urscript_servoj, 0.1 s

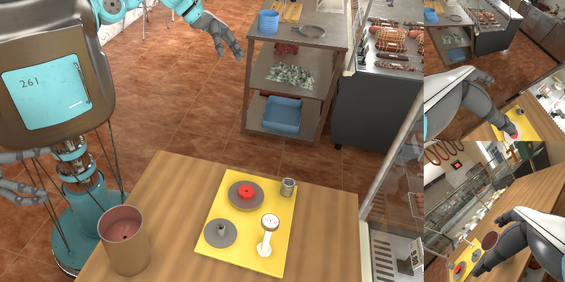R joints 4 29 -13 141 27 -55 96, 432 -107 288, 33 91 -26, 91 -38 -17, 96, tips 15 -12 123, 21 106 124, 4 106 125. L joints 29 108 -12 141 -113 88 1, 391 447 388, 79 -2 -61, 29 -87 41, 96, tips 15 12 123, 21 -106 124, 4 -106 125. Torso joints 363. Base. Camera 1025 -96 799, -60 45 -67, 60 80 1
servoj([0.0689, 0.5129, -0.2298, 2.4596, 0.4789, -0.9670, 1.6782]) # right
rq_move(0) # right
set_thumb([0.015, -0.012, 0.123]) # right
set_index([0.021, 0.106, 0.124]) # right
set_middle([0.004, 0.106, 0.125]) # right
servoj([0.5029, 1.8842, -0.2171, 2.4614, -1.9723, 1.5292, 0.0242]) # left
rq_move(0) # left
set_thumb([0.015, 0.012, 0.123]) # left
set_index([0.021, -0.106, 0.124]) # left
set_middle([0.004, -0.106, 0.125]) # left
set_torso([0.363])
set_base([0.000, 0.000, 0.0000])

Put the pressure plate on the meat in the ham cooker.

servoj([0.5396, 1.8383, -0.2623, 2.4255, -1.9000, 1.4680, 0.0347]) # left
